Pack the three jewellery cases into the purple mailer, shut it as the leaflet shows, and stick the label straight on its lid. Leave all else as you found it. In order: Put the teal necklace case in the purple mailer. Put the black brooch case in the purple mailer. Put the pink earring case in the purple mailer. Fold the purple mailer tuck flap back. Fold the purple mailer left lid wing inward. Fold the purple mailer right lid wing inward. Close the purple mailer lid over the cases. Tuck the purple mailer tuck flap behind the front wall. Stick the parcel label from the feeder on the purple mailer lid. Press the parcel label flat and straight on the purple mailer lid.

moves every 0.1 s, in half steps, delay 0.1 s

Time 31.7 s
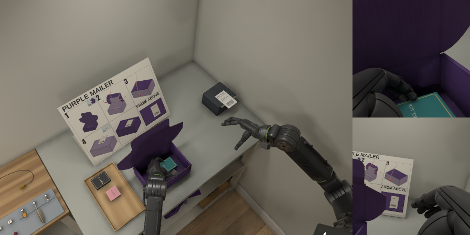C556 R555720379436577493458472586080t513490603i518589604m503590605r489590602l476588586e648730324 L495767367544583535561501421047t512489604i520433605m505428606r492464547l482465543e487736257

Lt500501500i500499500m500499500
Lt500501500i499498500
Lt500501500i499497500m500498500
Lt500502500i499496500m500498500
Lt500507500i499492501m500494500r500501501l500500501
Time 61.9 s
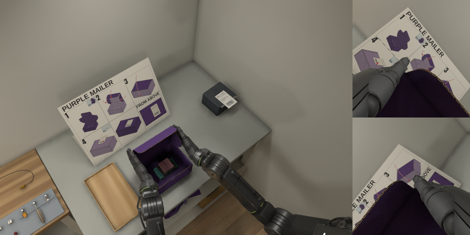C556 R498727373400503501502518598025t547587562i522621582m504629586r485622582l466604571e597746304 L482727363540503591590482461024t547413562i522382584m504371586r485379582l467396570e502747244

R515528463533500523500 L528528473534502519500
R517530467533500523500i500498502 L525532472534502519500i500498497l499503503
R517532469533498521500i500498502 L523532473534502520500
R518532471534496519500i500498501r499498502 L521534472533504521500l498503503
R520532475531486511500i500499500 L516532472524512522500i500498497
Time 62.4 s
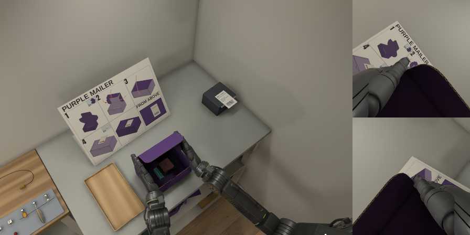C556 R501732366401489501502496600025t547587562i522621581m504629585r486623580l467603571e601749296 L487731357541489591591504459024t547412562i523381583m504371586r485379582l468395570e508750237

R524530479528478499500m500500499 L509530470513522525500i500498496l497503503
R525528483527470491500r499497503 L502528469503530527500i500498496l497504504
R529526486525466483500i500497504m500499501r499497504 L500528468497534529500i499499496
R529526486526464479500 L497526467493534531500
R531526487524466475500r499497504 L497526467487534531500l498503504
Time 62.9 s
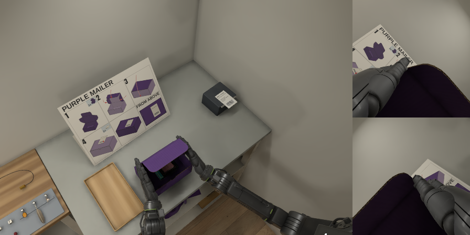C556 R505737362402489487489477597026t547587562i522622579m504629584r485623580l466603572e613748305 L489737352554489584583523449025t547412562i523379581m504371586r485379582l466396571e497747231

R531524487522468469500i500498503 L499524466483532531500i500500501r499500500
R531524487518470464500 L497524467476528531500i501499500
R530524488518474460500i500497504l500501500 L499524466474526532500i501500501l500502502
R530526488518478460500 L499526466473522533500i500501501l500502502
R527528487519486462500r500498502 L500528470475514534500l501502501
